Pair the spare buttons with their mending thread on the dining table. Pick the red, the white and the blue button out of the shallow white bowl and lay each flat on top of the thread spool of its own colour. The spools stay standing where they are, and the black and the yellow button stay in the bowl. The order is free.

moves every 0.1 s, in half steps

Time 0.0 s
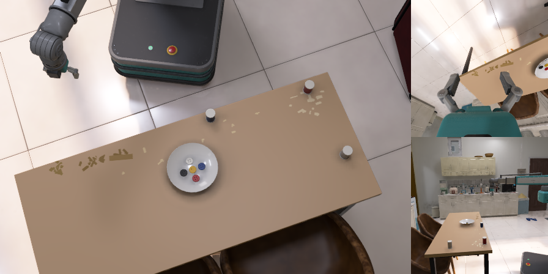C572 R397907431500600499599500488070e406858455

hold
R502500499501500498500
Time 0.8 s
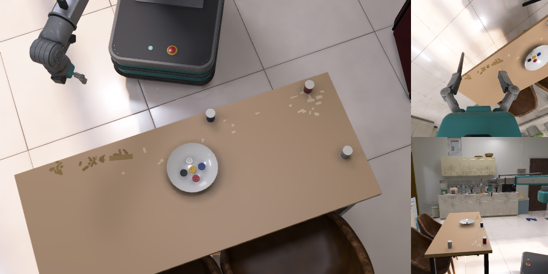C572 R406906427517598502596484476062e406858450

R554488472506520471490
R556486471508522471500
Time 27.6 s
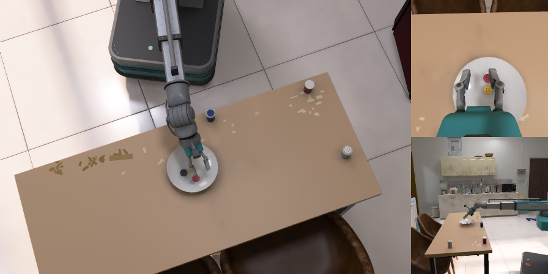C572 R501955371531565430408501460033e480923429

R474498497499504502500
R488498499
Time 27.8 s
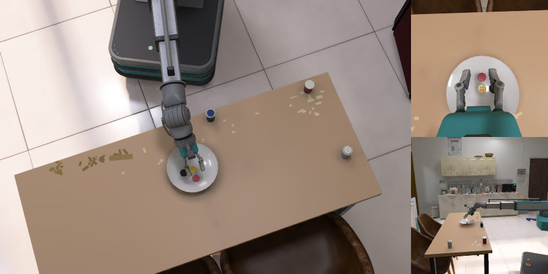C572 R496955370529565429407500462033e478923429

hold
hold
R502500501
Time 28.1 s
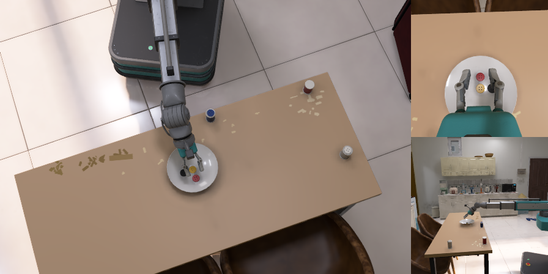C572 R496955370528565429407500463033e478923429

R500510500e501510498
R500526500e500526500
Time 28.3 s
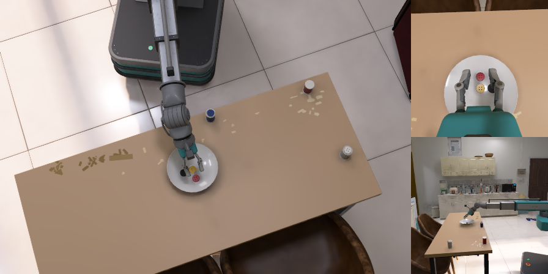C572 R496955370528565429407500463033e478924429

R500542500e501538498
R502550501e501544498
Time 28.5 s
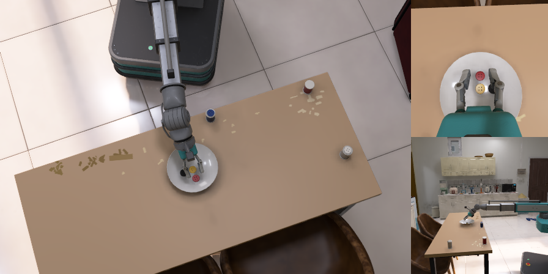C572 R496961370528565430407500463033e478928429

R500548500e501546498
R500536500e498538499
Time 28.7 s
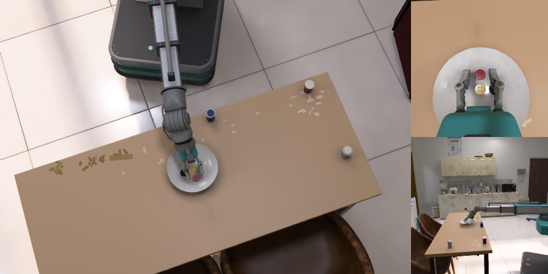C572 R496965370528565430407500463033e478933428

R500518500e498520501
hold
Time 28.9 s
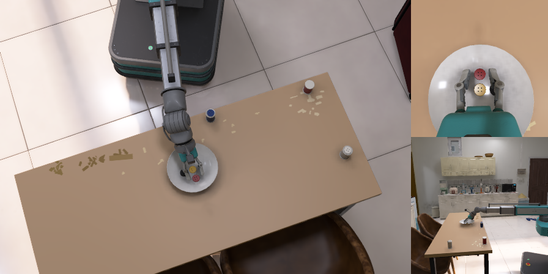C572 R496968370528565429407500463033e478936429

hold
hold
hold
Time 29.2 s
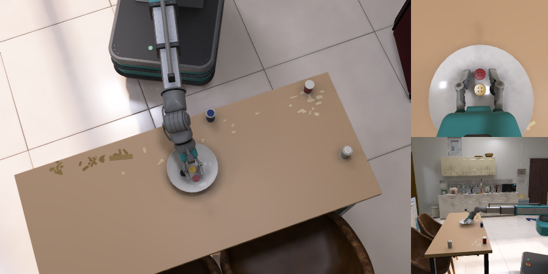C572 R496967370528565429407500463033e478936429

R501504498502500501500
R501508498506500502500
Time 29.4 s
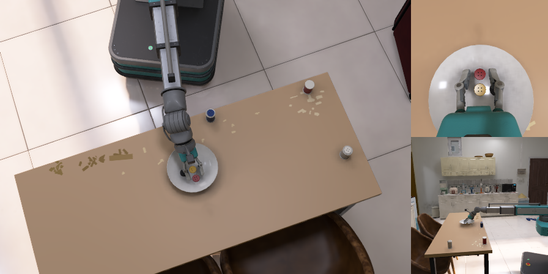C572 R496968370528565430407500463033e478936428

R501512496510500503500
R502512494512500503500
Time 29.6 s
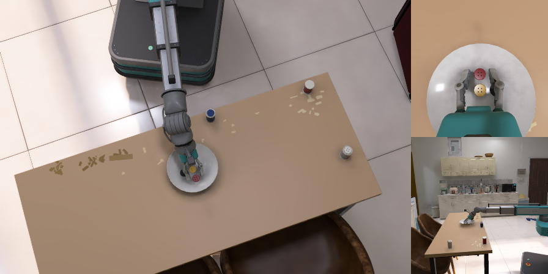C572 R496969369528568432407500463033e478936427

R501512496511500505500
R501510498509500505500
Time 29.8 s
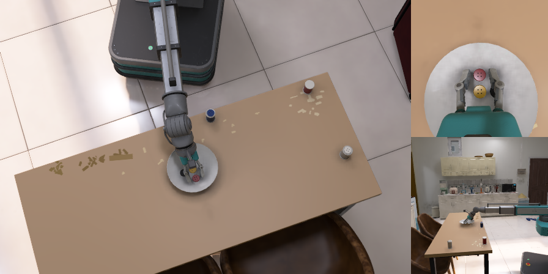C572 R496970369526571435407500463033e479936425

R500508500506500502500
R500506500504500501500
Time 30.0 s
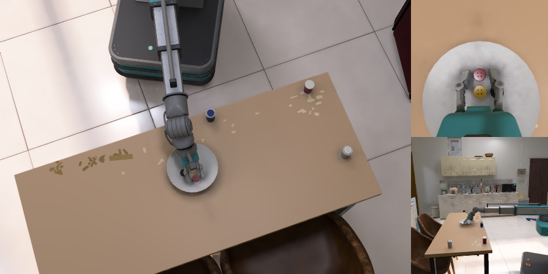C572 R496971369526573437407500463033e480936424

R500502500
hold
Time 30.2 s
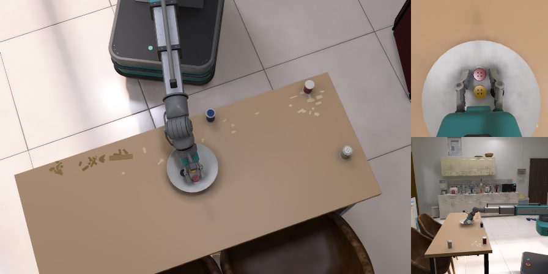C572 R496972369525573437407500463033e480936424

R500500500500500500488
hold
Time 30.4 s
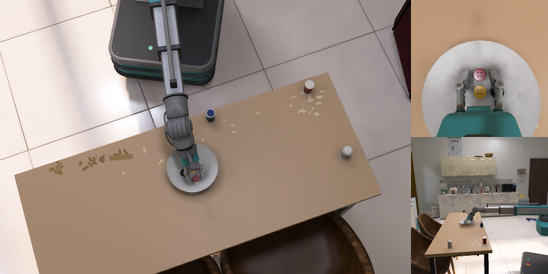C572 R496972369525574437407500463032e480936424

hold
hold
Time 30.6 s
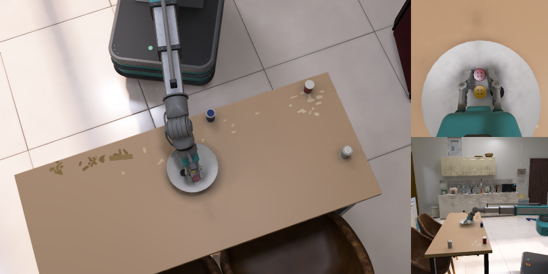C572 R496972369525574437407500463025e480936424

hold
R500500500500500500494
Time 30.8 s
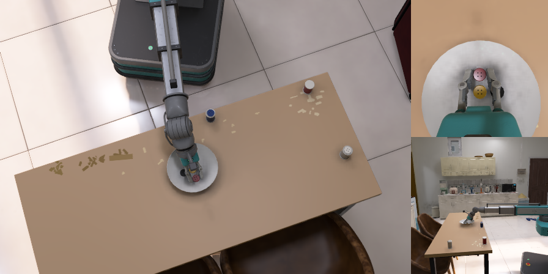C572 R496972369525574437407500463024e480936424

hold
hold
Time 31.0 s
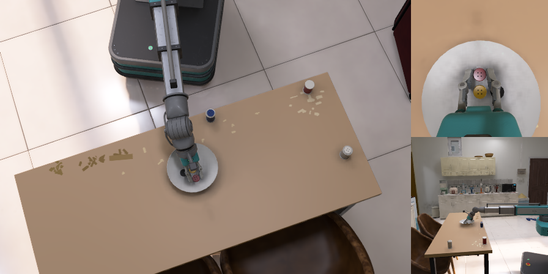C572 R496972369525574437407500463024e480936424

R500494500
R500482500e500482500
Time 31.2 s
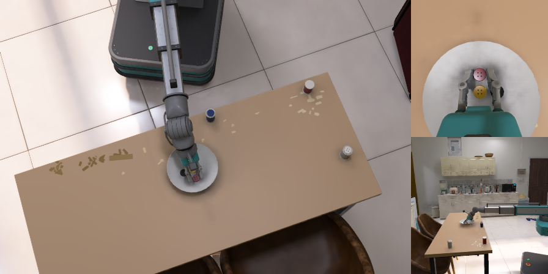C572 R496971368525574437407500462024e480935424

R500464500e500468500
R500454500e499458502
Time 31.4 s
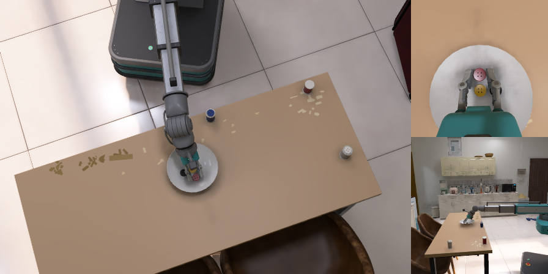C572 R496967368525574437407500463024e480932424

R500450500e499454502
R500458500e500458500
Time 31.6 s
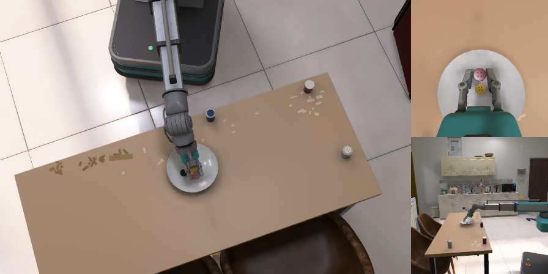C572 R496961368525573437407500462024e480927424

R500472500e500472500
hold
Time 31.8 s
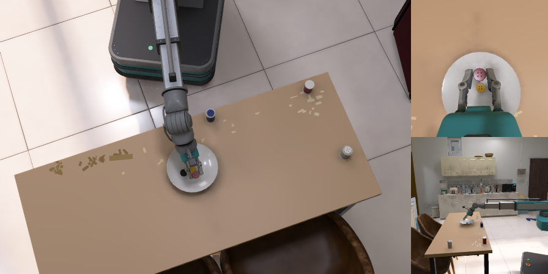C572 R496959368525574437407500463024e480923423

hold
hold
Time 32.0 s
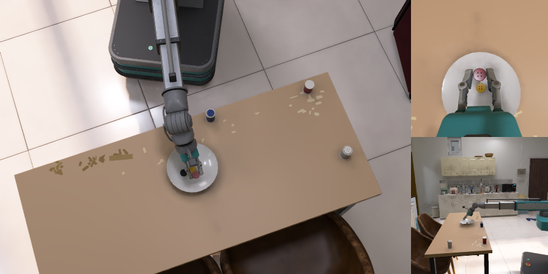C572 R496959368525574437407500462024e480923423

hold
R505496506498500499500
R511492512494498498500
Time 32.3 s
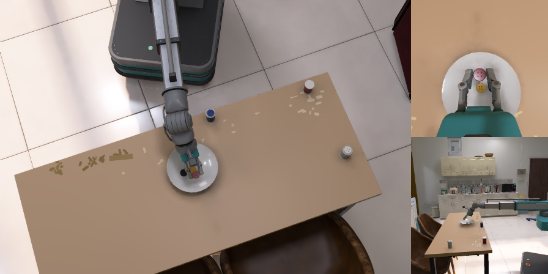C572 R497959369525573437407500462024e480923424

R524484524489496495500
R536480535485494494500
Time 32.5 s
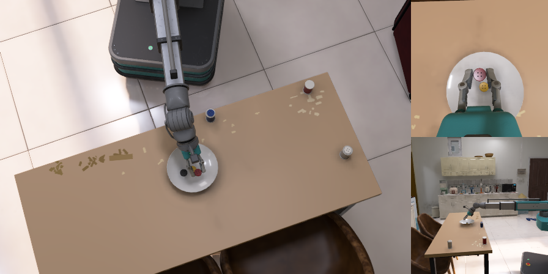C572 R498958370527571435408500462024e481923427

R553478553485490494500
R567482563489488495500
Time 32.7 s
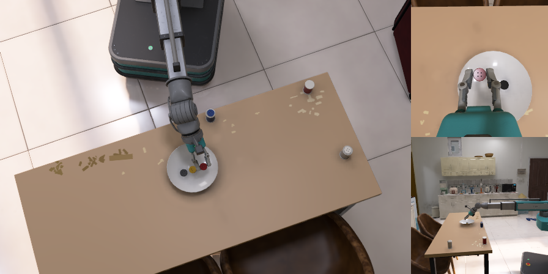C572 R504955376531566432409500458024e484923434

R576490570495488496500
R579496573498486499500
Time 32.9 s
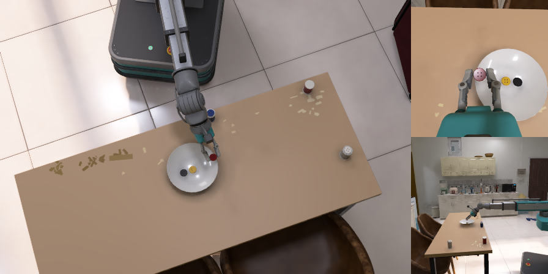C572 R512954384535564431411500454024e489923442

R579498573500484500500
R579500573500484500500
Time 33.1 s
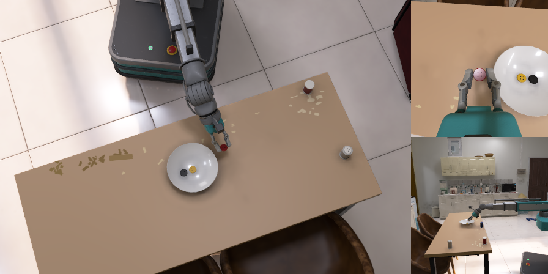C572 R521954392539563433414500449024e495923449

R581500573500484500500
R581500573501484498500
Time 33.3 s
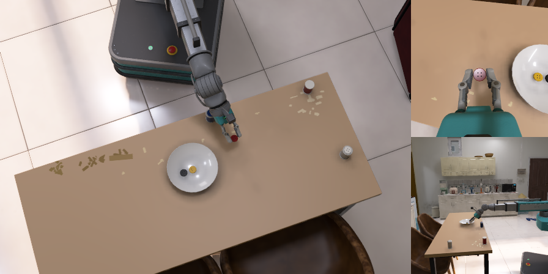C572 R530954400543563435417499444024e500923455

R579500573502482499500
R579500573500482500500
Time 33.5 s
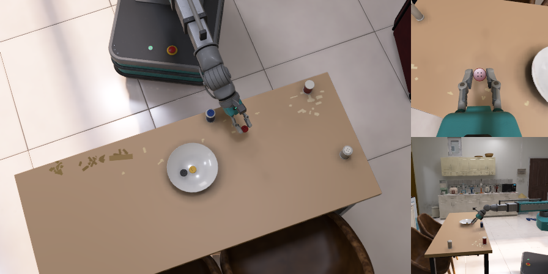C572 R538954408547564439421500439024e506923461

R579500573500482500500
R579500573500482500500
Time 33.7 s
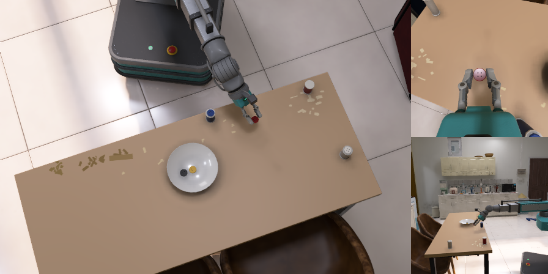C572 R547954417551564442425500434024e511923467

R579500573500482500500
R581498573501482498500
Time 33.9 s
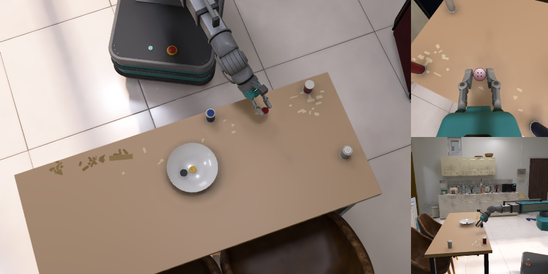C572 R555954425554564445429499429024e517923473

R581498573502482499500
R579500573502482501500
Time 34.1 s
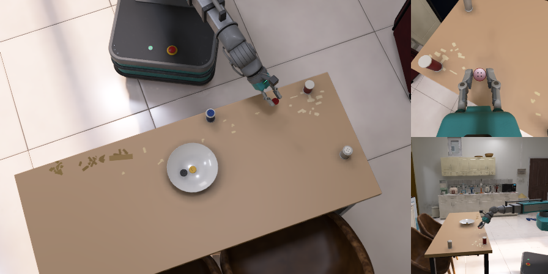C572 R562954431557563448433500426024e523923479

R578500570500482500500
R574500567501482498500
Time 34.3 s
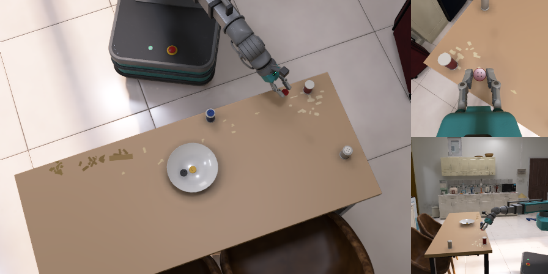C572 R572954441561564453439500421024e528923484

R563500556501486498500
R548500543500488500500
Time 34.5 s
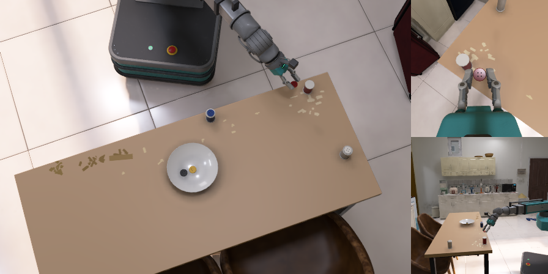C572 R580954447563564456443500418024e533923488

R532500528500492500500
R520500518501496498500
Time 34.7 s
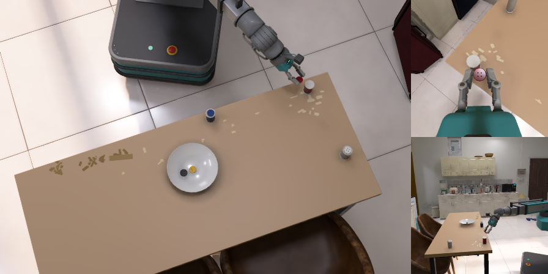C572 R583954451565564458446500416024e536923490

R510500509
R503500503500498500500
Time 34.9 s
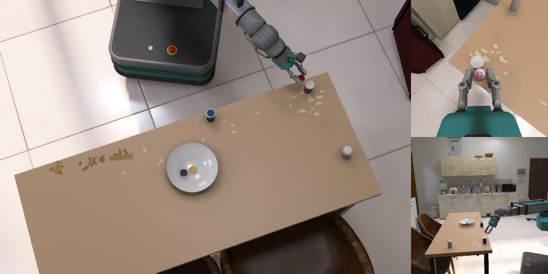C572 R585954452565564459447500415024e536923491

hold
hold
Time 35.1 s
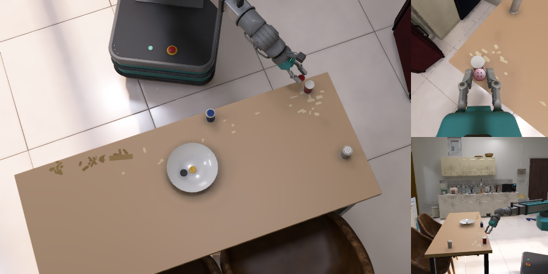C572 R585954452565564459447500415024e536923490

R505500497
R512502493501500502500
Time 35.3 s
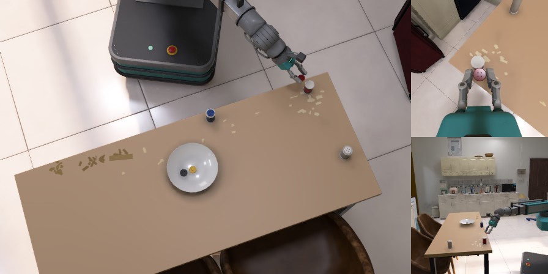C572 R585954452565564459447500415024e537923490

R524508488503500505500
R534512485504500507500
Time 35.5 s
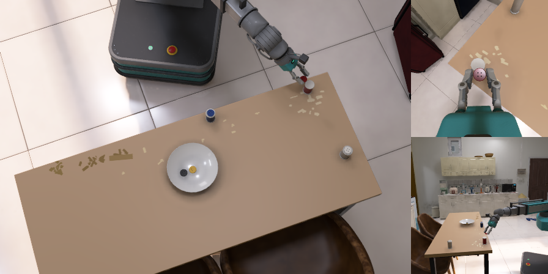C572 R587955451565565460447500415024e540923489

R532514484505500510500
R522514488507502510500
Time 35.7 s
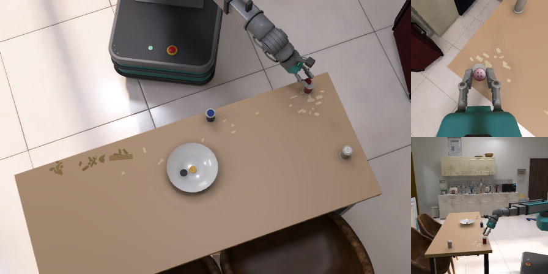C572 R591957449562568461447500415024e544923486

R512512495506500508500
R504510499504500507500
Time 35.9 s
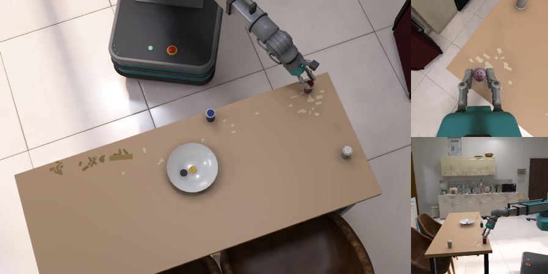C572 R593958448560571463447500415024e547923484

R502506501503500505500
R502504501501500502510
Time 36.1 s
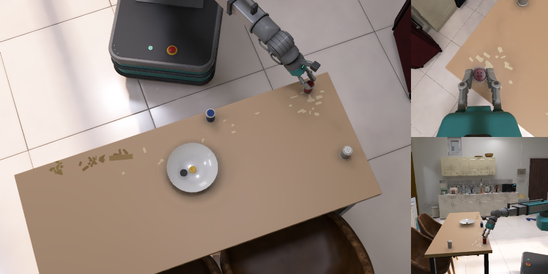C572 R593959448558573464447500415024e548923484

R500502500501500502509
hold
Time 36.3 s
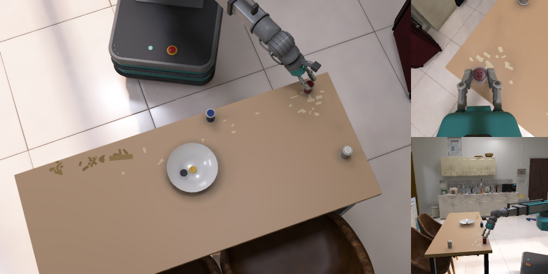C572 R593959448557574464447500415030e548923484

hold
hold
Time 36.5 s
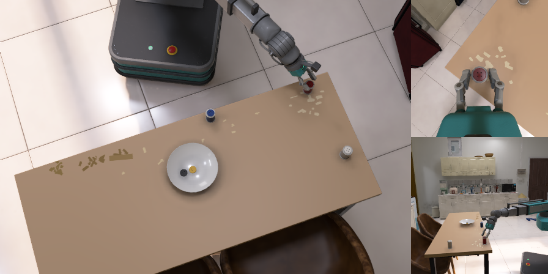C572 R593959448557574464447500415033e548923484

hold
R500496500499500498500
R498492499495500494537
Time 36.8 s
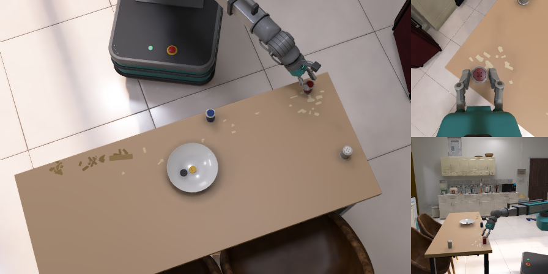C572 R593959448558573464447500415033e548923484

R496484501493500490500
R493478504490500485500
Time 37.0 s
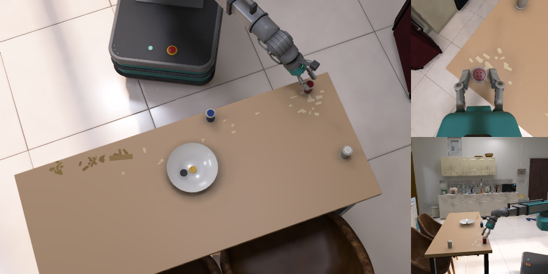C572 R593957448560570462447500415037e546923485

R482468513487500480500
R469462522486500475500
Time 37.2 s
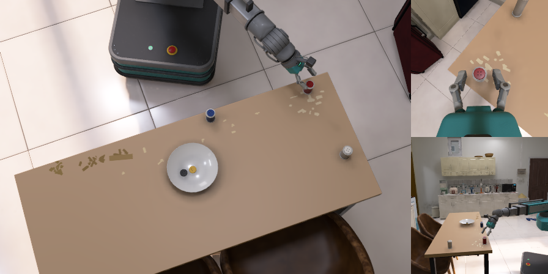C572 R592955449564566460447500415047e542923488

R449466533487500480500
R434478541491500487500
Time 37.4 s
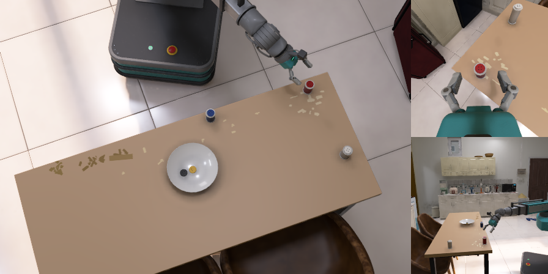C572 R586951453570556456447500415067e535923493

R436488542
R449496533
